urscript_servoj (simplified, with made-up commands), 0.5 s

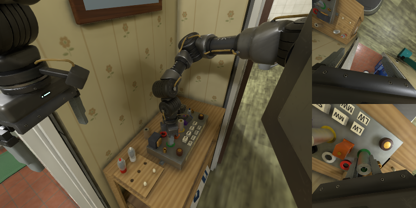R joints 77 43 -114 110 -62 -20 126, 415 -302 88, 0 0 -100, -47 88 0, 31. L joints 121 3 -111 78 -78 34 163, 559 62 453, 0 0 -100, 0 100 0, 110. Torso joints 875. Base. Camera 308 203 671, 26 -77 -58, -96 -28 -6
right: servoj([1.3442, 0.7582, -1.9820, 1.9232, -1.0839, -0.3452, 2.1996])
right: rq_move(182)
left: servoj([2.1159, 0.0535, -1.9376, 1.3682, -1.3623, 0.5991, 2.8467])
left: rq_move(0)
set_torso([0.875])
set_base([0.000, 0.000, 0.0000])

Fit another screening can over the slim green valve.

right: servoj([1.3233, 0.7526, -1.9830, 1.8989, -1.0664, -0.3527, 2.1788])
right: rq_move(255)
left: servoj([2.1156, 0.0516, -1.9390, 1.3648, -1.3624, 0.6003, 2.8446])
set_base([0.000, 0.000, 0.0004])
